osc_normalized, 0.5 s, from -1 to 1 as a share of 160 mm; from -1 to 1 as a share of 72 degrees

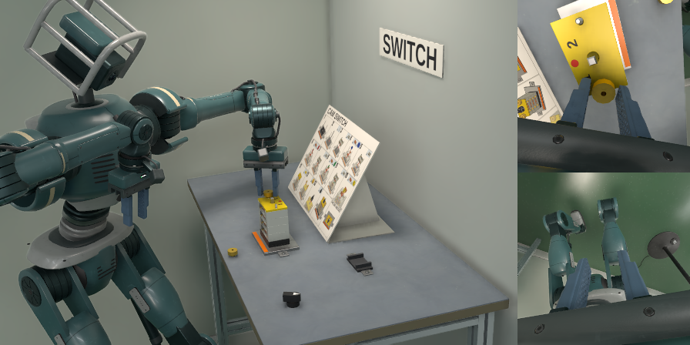R 276 -120 1022, -17 -1 -99, 0 -100 1, 33. L 333 303 934, 0 0 -100, -95 -32 0, 31. Base. Camera 1269 -998 1586, -56 75 -35, 82 57 -7

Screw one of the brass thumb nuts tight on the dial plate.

[0.000, 0.000, 0.000, 0.000, 0.000, 0.000, 0.39, 0.000, 0.000, 0.000, -0.001, 0.000, 0.017, 0.52, 0.000, 0.000, 0.000]
